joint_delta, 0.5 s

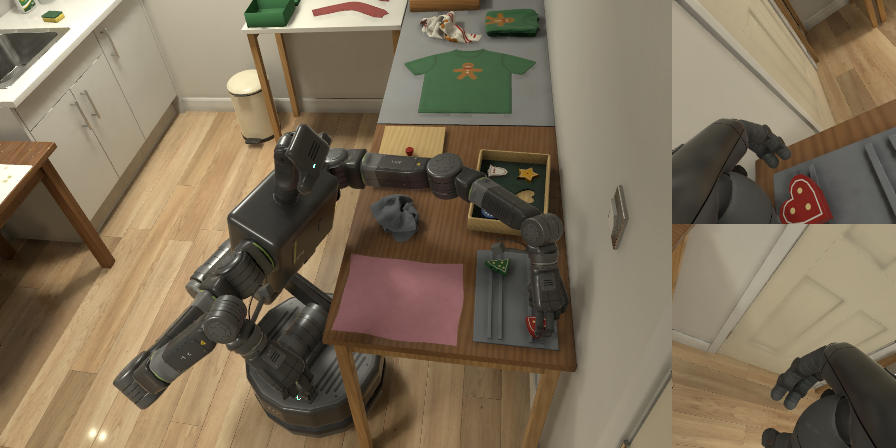R joints 135 91 -75 122 97 -95 28, 388 -390 189, 0 0 -100, 100 8 0, 25, tips 15 26 125, 24 67 126, 6 67 125, -10 40 66, -21 39 59. L joints 114 13 -95 36 118 -63 -36, 739 85 62, 0 0 -100, -58 82 0, 69, tips 15 -5 125, 24 -88 125, 6 -88 125, -10 -41 66, -21 -39 60. Torso joints 124. Base. Camera 889 -725 1232, -47 52 -72, 82 55 -14

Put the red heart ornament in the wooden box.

R500500500500500500500501t500501499i500500500m500500501r500500500l500500500 L500506500508499502502501t500501500i500500500m500499500r500500500l500500500 B500500500
